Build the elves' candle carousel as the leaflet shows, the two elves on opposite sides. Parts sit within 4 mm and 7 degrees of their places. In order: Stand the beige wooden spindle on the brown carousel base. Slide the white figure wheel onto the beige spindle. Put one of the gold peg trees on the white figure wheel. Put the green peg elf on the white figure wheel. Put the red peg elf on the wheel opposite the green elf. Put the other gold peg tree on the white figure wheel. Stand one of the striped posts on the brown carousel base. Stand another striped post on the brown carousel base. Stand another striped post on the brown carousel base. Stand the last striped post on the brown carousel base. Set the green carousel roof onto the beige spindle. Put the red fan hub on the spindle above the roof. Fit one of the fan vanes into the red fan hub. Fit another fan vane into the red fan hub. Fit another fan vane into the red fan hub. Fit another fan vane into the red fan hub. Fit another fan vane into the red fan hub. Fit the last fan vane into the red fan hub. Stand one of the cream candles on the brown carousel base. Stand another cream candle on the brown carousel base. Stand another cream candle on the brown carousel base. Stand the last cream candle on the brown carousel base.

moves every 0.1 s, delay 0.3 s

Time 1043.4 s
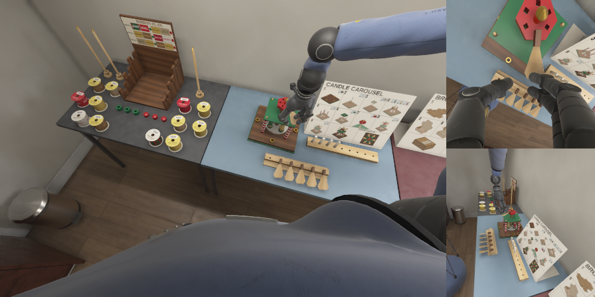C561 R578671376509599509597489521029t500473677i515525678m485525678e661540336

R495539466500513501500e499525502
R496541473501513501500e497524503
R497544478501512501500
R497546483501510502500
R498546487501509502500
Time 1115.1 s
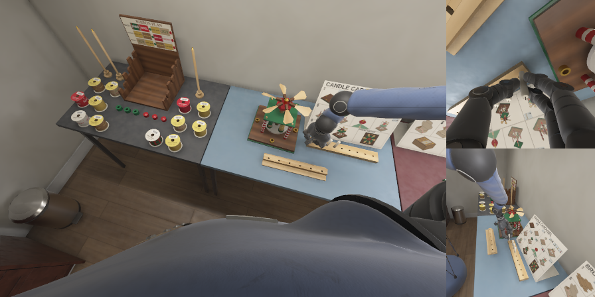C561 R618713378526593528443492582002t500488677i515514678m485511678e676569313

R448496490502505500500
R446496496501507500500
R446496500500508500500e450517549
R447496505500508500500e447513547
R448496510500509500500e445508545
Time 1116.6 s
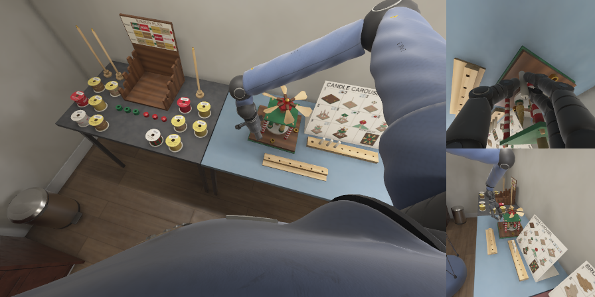C561 R546708392535592519481487597002t500488677i515514678m485511678e605567374

R512502529499503502500e505502498
R511502520
R507500510
R502499502
hold
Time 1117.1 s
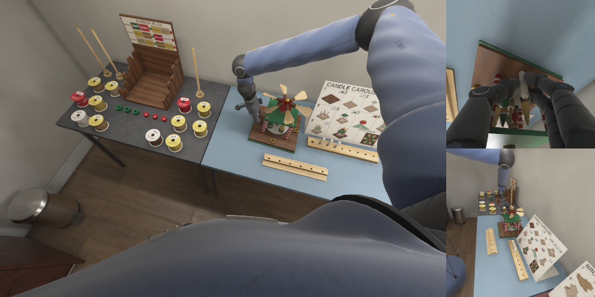C561 R549710415533594510493492599002t500488677i515514678m485511678e603567374

hold
R501500500
R503501501
hold
R500499499
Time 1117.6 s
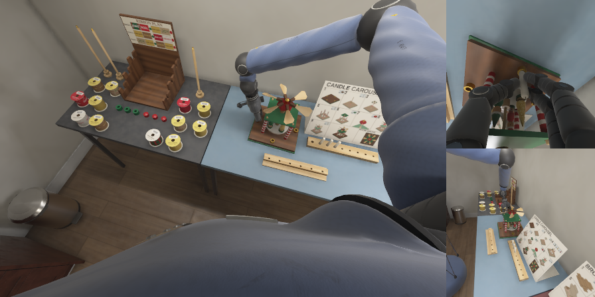C561 R551710418533594511493491599002t500488677i515514678m485511678e604567374

hold
hold
R499502499
R499504499
R499503498
hold
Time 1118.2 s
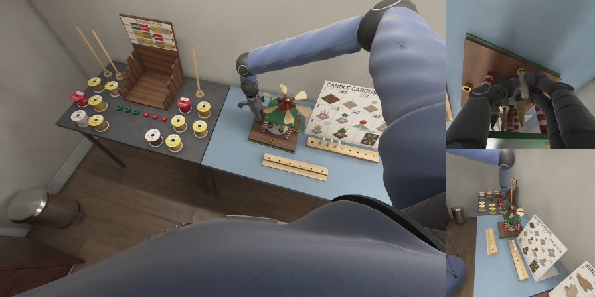C561 R552711418533594511493491599002t500488677i515514678m485511678e604568374

hold
R499498499
hold
hold
R500501500
R500504500
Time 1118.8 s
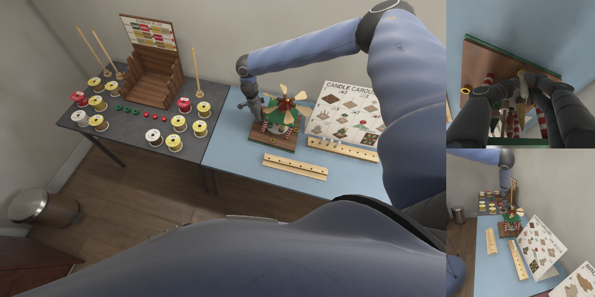C561 R552713418533594511493491599002t500488677i515514678m485510678e604569374

R500505499
R500504499t500502499
Rt500501500i500499500m500499500
R499499499t500499500i500501500m500501500
R499499499t500497500i500502500m500503500
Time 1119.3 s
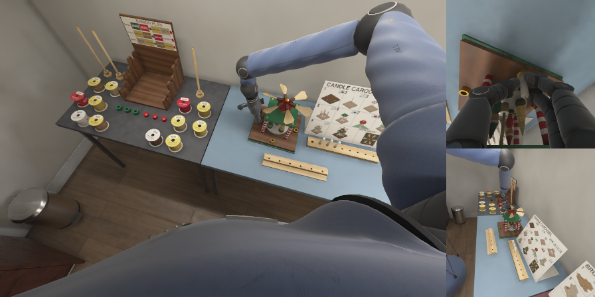C561 R552715418533594511493491599002t500488677i515514678m485510678e603570374

Rt500496500i500504500m500504500
Rt500495500i500505500m500505500
Rt500490500i500511500m500512500
Rt500491500i500509500
Ri500503500m500507500
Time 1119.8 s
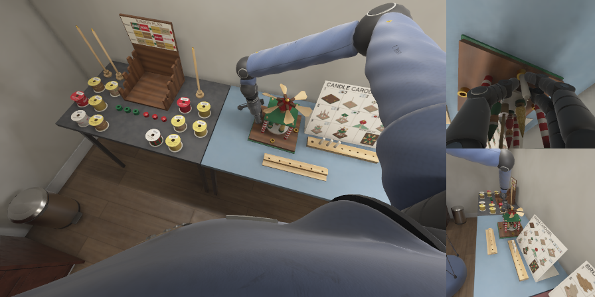C561 R552715418533594511493491599007t500485677i515517678m485513678e603571374

hold
hold
hold
hold
hold
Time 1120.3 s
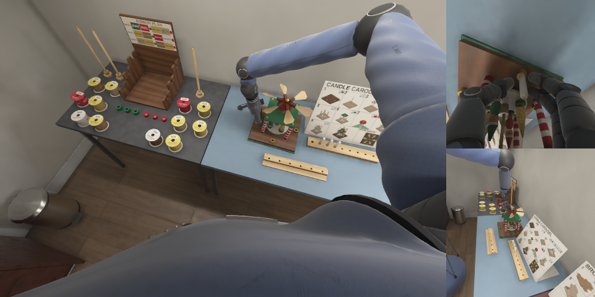C561 R552715418533594511493491599025t500476677i515524678m485523678e603571374

hold
hold
hold
hold
hold
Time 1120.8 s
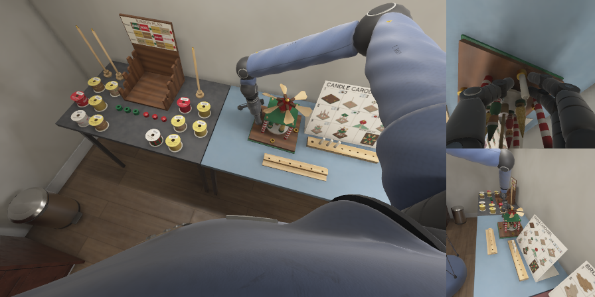C561 R552715418533594511493491599025t500475677i515523678m485523678e603571374

hold
hold
hold
hold
hold
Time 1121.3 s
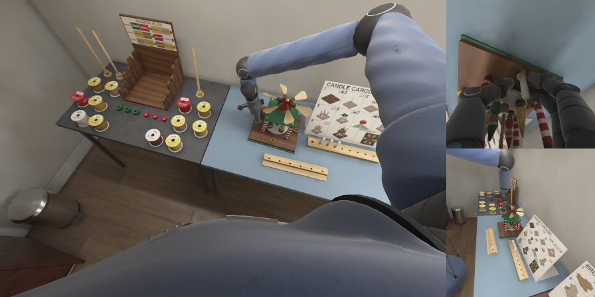C561 R552715418533594511493491599025t500475677i515523678m485523678e603571374

R492496501501498500500
R484493501501495500500t500501500
R479491493502491500500i500499500m500499500
R480489482503486500500e498491502
R487488468502480500500
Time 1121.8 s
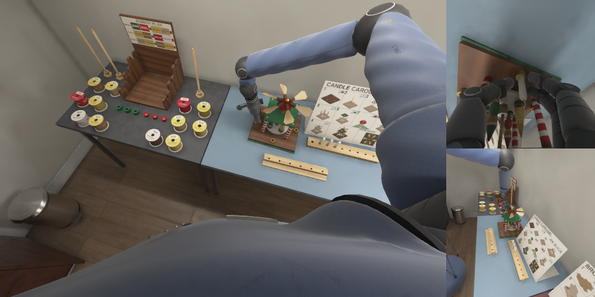C561 R550715419532594512491490599025t500475677i515523678m485523678e602570374

R495487458500475500500
R507488452499470500500
R517489452498467500500e548486481
R525491456497466500500e554484475
R528492463498466499500e559483471
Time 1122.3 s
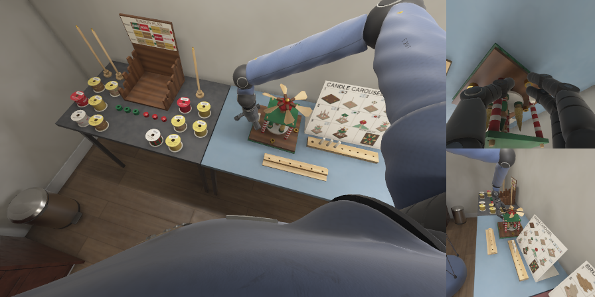C561 R544709405526593525456488589023t500476677i515522678m485522678e606565373

R530494470499468499500e555481468
R530495477499471499500e554485464
R531495481499473499500e558491457
R534496484500474499500e558492452
R536496486501474499500e558492448
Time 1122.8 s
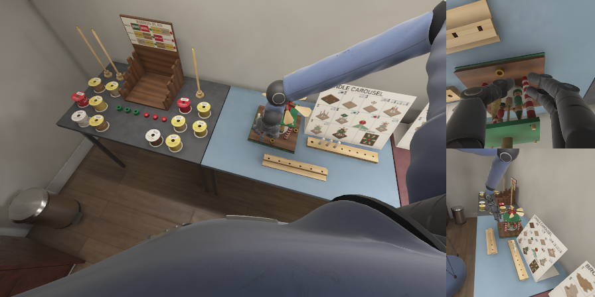C561 R557706385508594533412491547023t500476677i515522678m485522678e633556361

R537497489502474499500e554494444
R541498491502474498500
R544497494502475499500
R550498496502476499500
R554497498503477499500
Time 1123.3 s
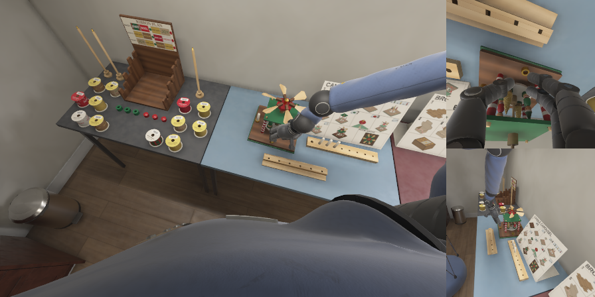C561 R573705377495594535400493504023t500476677i515522678m485522678e661551336

R554498500502479500500e535507433
R553498503501483500500e527514438
R554498506500487500500e520514448
R554497507500490500500e513509460
R553498509499492500500e509507470
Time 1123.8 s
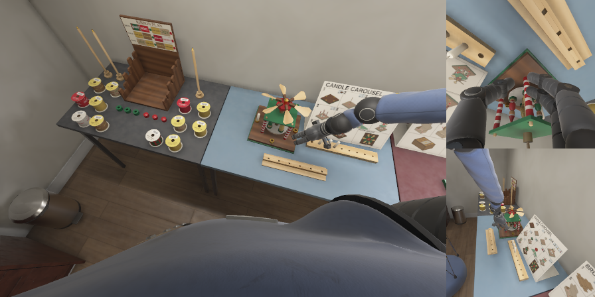C561 R602704377480592533409495458023t500476677i515522678m485522678e683550302

R549498509498495500500e505503482
R540498508498497500500
R527498506
R513498503
R503498499500500499500
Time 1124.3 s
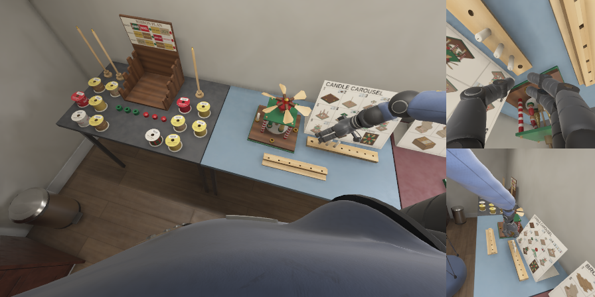C561 R630703381474593527417493445023t500476677i515522678m485522678e690555281

R499498499
hold
hold
R499499499
R498504499
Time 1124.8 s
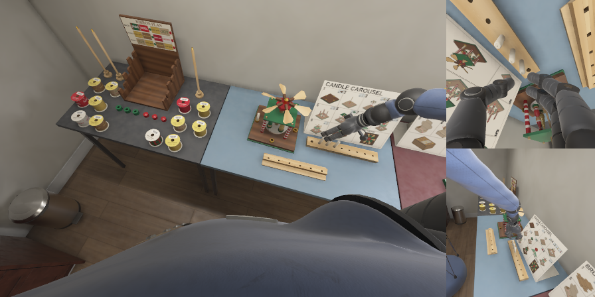C561 R636703382474593526418493444023t500476677i515522678m485522678e691555280

R498510499
R498517499
R498521499
R498524499
R499523499t500504500i500496500m500497500
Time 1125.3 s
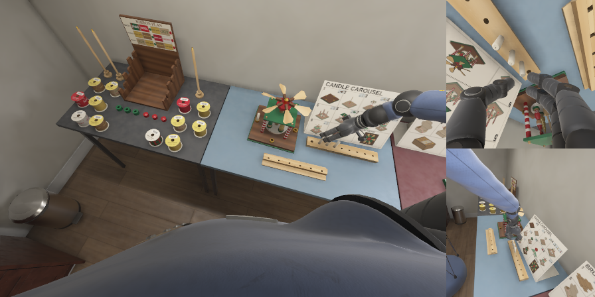C561 R635707382475593526417493444023t500476677i515522678m485522678e690556281

R499518498m500496500
R500513498t500501500i500499500m500500501
Rt500502499i500498500m500499500
R499500499t500501500m500498500
R499498499t500503499m500498499
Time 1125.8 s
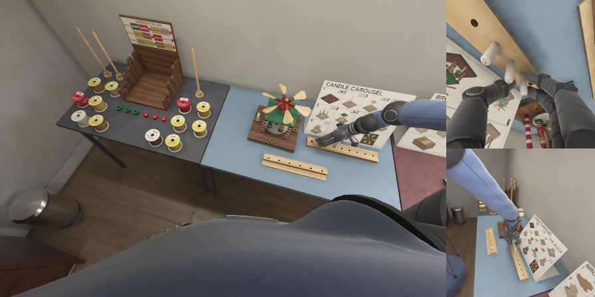C561 R635718382474593526418493444018t500479677i515520678m485520678e688559288

Rt500503500i500497500m500497500
Rt500505500i500495500m500495500
Ri500495500
Rt500504500i500495500m500495500
Rt500504500i500495500m500495500
Rt500499500i500500499m500495500
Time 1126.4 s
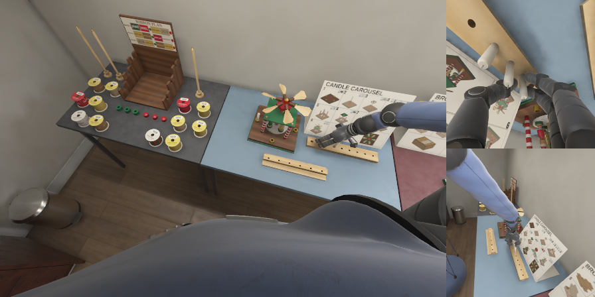C561 R635720382475593526417493444009t500484676i515515678m485516678e687560290

Rt500499500i500500499m500495500
Rt500501500i500498499m500498500
Rt500504499i500496500m500501500
Rm500500499
Ri500497499
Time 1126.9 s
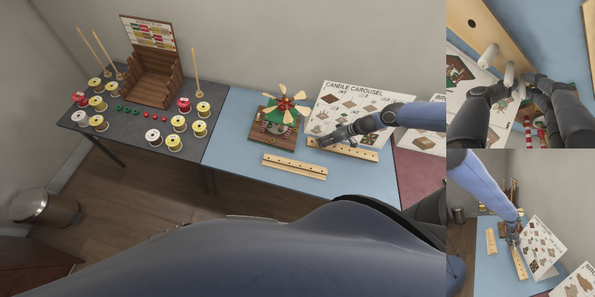C561 R635720382475593526417493444005t500485677i515514678m485510678e687560290

Rt500502499m500498499
R499498499
R499493499i500497499
R499488499
R499485499
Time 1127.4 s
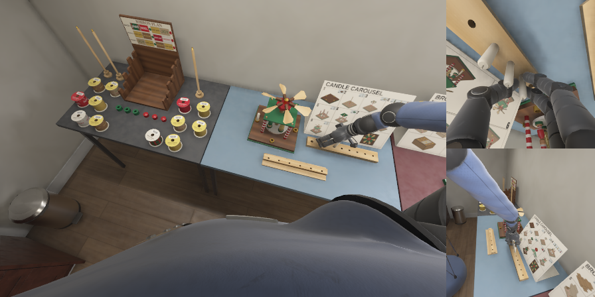C561 R635720382475593526417493444003t500486677i515513678m485510678e687560290

R499486499
R499491500
R499496500
hold
hold
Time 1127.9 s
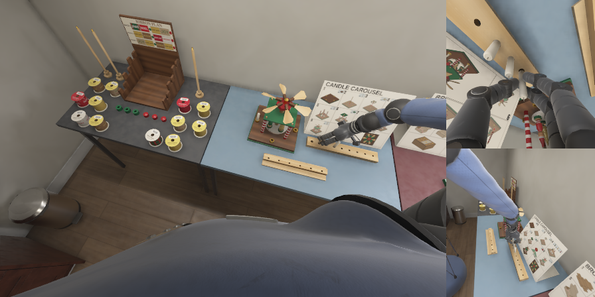C561 R635715382475593526417493444003t500486677i515513678m485510678e689559287

R494491503500495499500
R486484508499488498500
R475483516499479498500
R467486522498471498500e483497544
R465489525498467498500
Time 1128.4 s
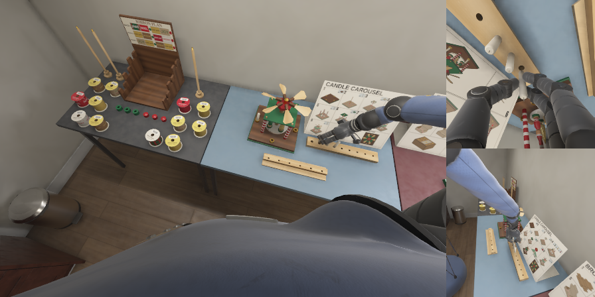C561 R633713383474593525421494440003t500486677i515513678m485510678e688558287

R465492525499466499500
R464495524500467501500
R465497523500469502500
R471502519500476502500e470502546
R480506513500485501500e476503534
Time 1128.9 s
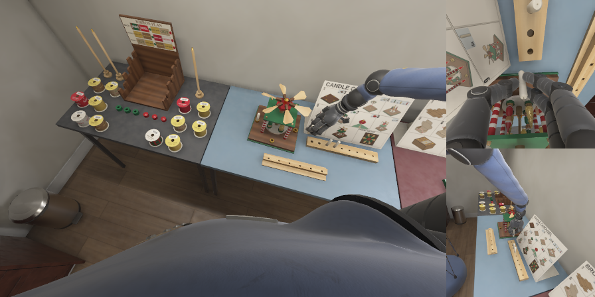C561 R617708395467594506465494406002t500486677i515513678m485510678e680557307

R489504506500493500500e486504518
R497501500500498500500e494503507
hold
R499498498501500500500
hold
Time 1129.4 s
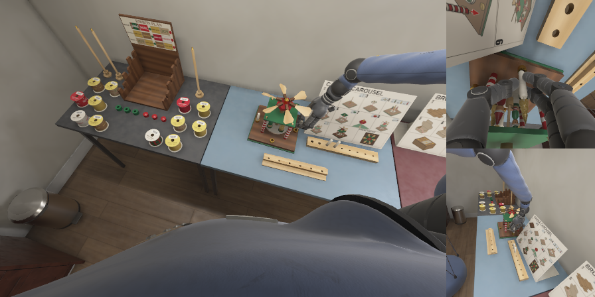C561 R606710402465593495497493400002t500486677i515513678m485510678e668558326

hold
R498501498
R496504497
hold
hold
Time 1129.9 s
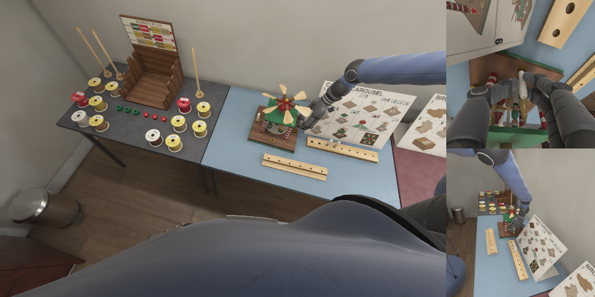C561 R606710402464593495497494400002t500486677i515513678m485510678e668558327

R499498499
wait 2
R499502499
R499504499
R499503499
hold
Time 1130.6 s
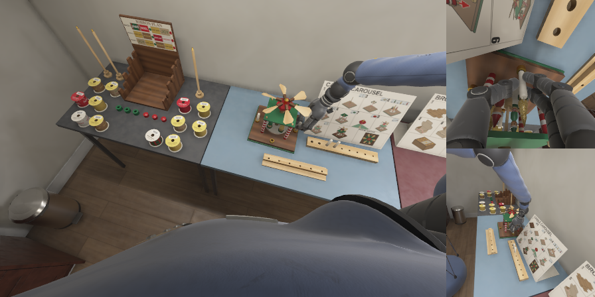C561 R605711402464593495497494400002t500486677i515513678m485510678e668559327

hold
hold
R499503499
R498508499t500501500m500499500
R498506499i500499500m500499500
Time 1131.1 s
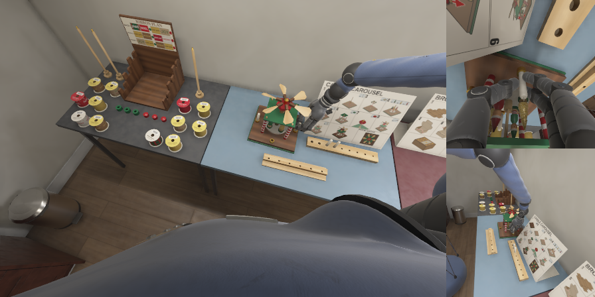C561 R605713402464593495497494400002t500486677i515513678m485510678e667560328

Rt500499500i500501500m500501500
Rt500498500i500503500m500503500
Rt500496500i500504500m500504500
Rt500495500i500505500m500505500
Rt500492500i500509500m500511500
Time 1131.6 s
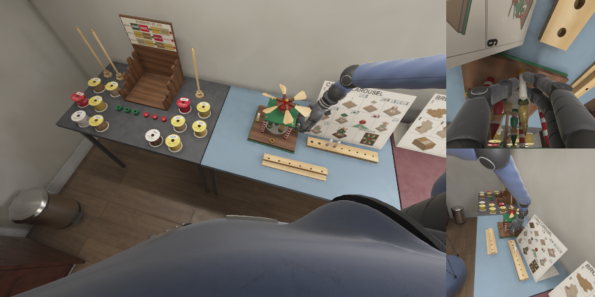C561 R604716402464593495497494400004t500485677i515513678m485510678e666561329

Rt500493500
Ri500505500
hold
hold
hold
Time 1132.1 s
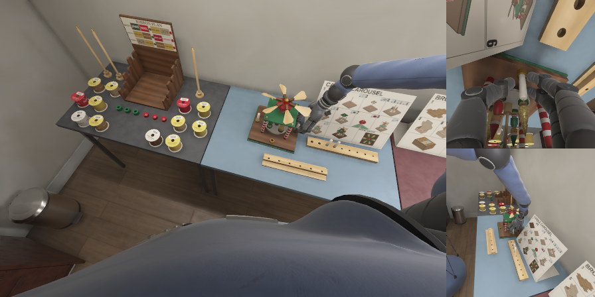C561 R604716402464593495497494400020t500478677i515521678m485520678e666561329

R507492496e504501495
R516484492501499499500t500496500i500504500m500504500e512501485
R524472489502497497500t500492500i500508500m500508500
R527462488502494496500t500493500m500507500
R522453492503492495500
R513450495503490493500
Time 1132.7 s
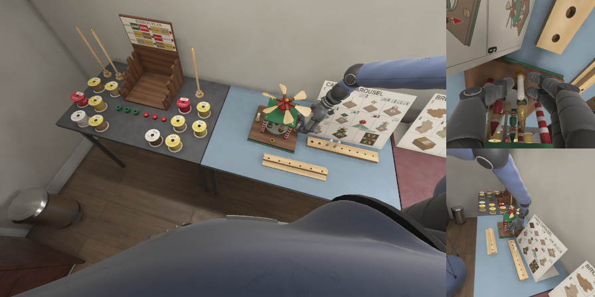C561 R607714401465593495497494400025t500475677i515523678m485523678e670560324

R501446499503488492500
R491447502503487492500e500478502
R480448503504486491500
R471453503503486491500
R462459503502487491500
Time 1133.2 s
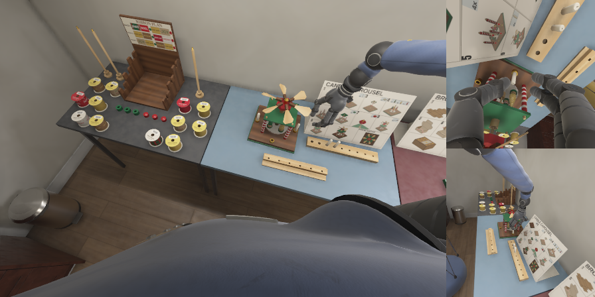C561 R618689397475597498512501401040t500468677i515531678m485530678e677550313

R456465502502488492500e478481531
R451473502501490494500
R448480501501492495500
R446489501501495496500
R445498501500496497500e465493540
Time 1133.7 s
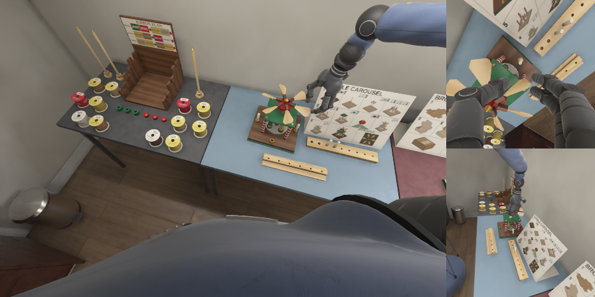C561 R602666399491600500537503407040t500468677i515531678m485530678e672539321

R447505502499497498500
R450510502499499498500
R460512501500499499500
R472509501500499499500
R486505499500500500500
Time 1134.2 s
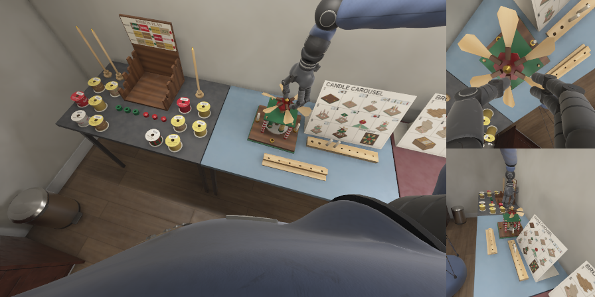C561 R575662401499600500546501411040t500468677i515531678m485530678e656534341

hold
hold
hold
R500503500
R500509500
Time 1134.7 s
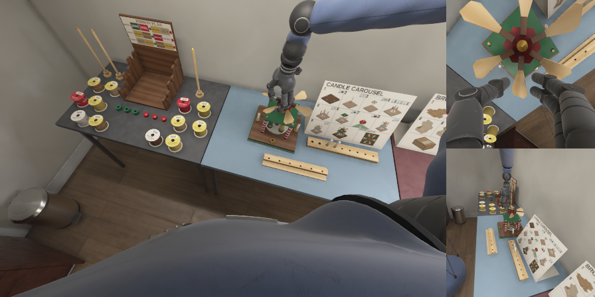C561 R563667401500600499547499412040t500468677i515531678m485530678e646536350

R500513499
R500515498501499500500e500507501
R500513498
R499508497501498500500
R500503496500495500500
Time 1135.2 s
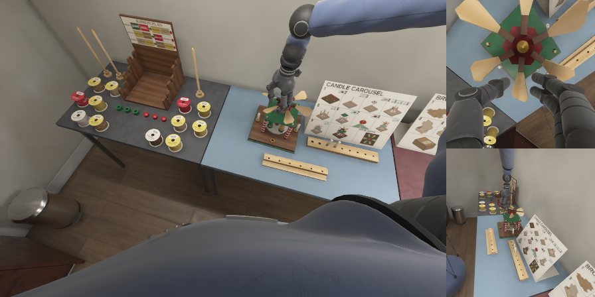C561 R563669402500600500547500411040t500468677i515531678m485530678e646538351

R502499495500492500500
R503498494500491500500
R502498494500491500500
R502499494500491500500
R503499495500490500500
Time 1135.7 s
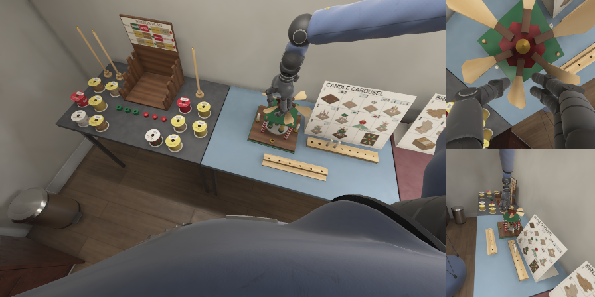C561 R564675401500600500553500415040t500468677i515531678m485530678e646540351

R503498495500490500500
R503498495500492500500
hold
R500499498500498500500
hold
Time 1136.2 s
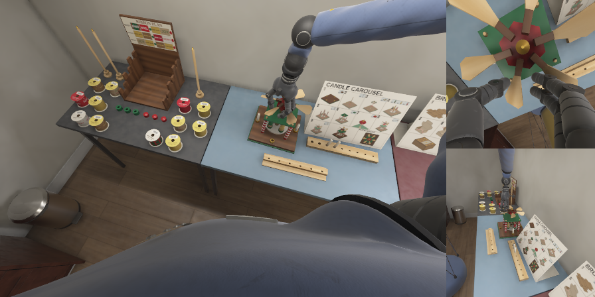C561 R566675398500600500568500427040t500468677i515531678m485530678e648539349

hold
hold
hold
R499489499
R499480498e502489497
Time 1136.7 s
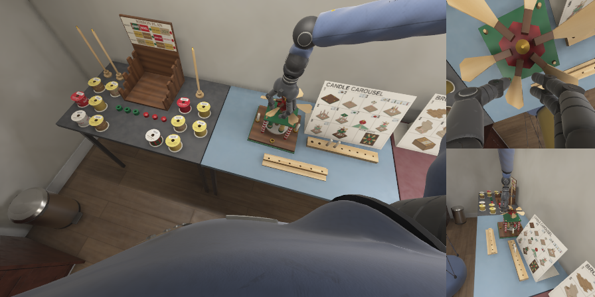C561 R566675398500600500571500430040t500468677i515531678m485530678e648539349

R499473498
R502472498500501500500t500505500i500495500m500496500
R514475495499501501500t500506500i500494500m500495500
R527480493498501501500
R541490489497502502500t500505500i500495500m500495500
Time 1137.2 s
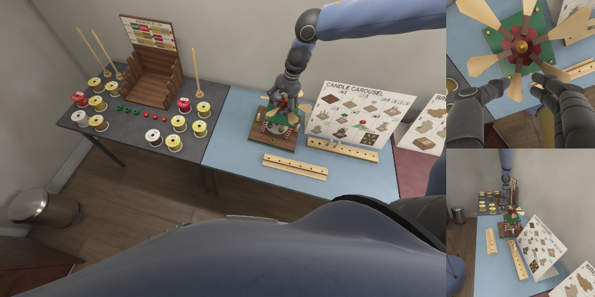C561 R566668398499600500571501430040t500468677i515531678m485530678e649535347

R548498488497503503500t500501500i500499500m500499500e532505465
R551504487496503503500t500503499i500498499m500499500e533507463
R550508487496503503500t500501500i500498500m500498500e529510465
R549512488496503504500t500503500m500499500e526512466
R548513488496503504500t500502500i500498500
